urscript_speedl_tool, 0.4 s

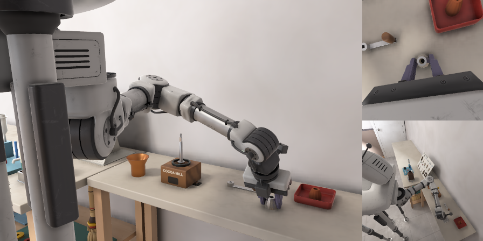R 244 407 800, 27 86 43, 84 0 -54, 33. Base. Camera 425, 0 21 98, 100 1 0

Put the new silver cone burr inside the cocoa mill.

speedl(in_tool([0.009, 0.001, -0.015, 0.00, 0.00, 0.00]), a=5)
rq_move(254)
set_base([0.000, 0.000, 0.000])
